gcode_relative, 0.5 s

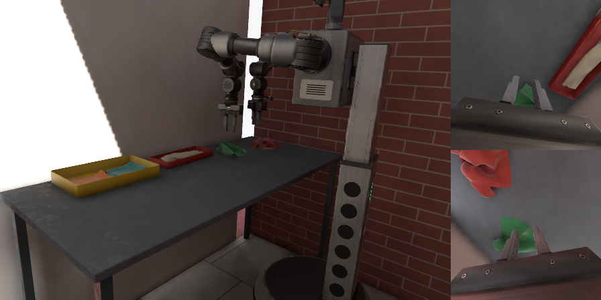R 458 -211 172, 0 0 -100, -93 38 0, 29. L 472 50 171, -1 0 -100, 99 13 -1, 29. Base. Camera -273 1343 448, 49 -83 -25, -85 -52 4

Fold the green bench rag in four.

T1 G91 G1 X0.5 Y1.0 Z0.0
T2 G91 G1 X-0.3 Y0.4 Z0.0 A0.0 B0.0 C0.2 S29.1
M100 (base) 1.1 0.0 -0.9
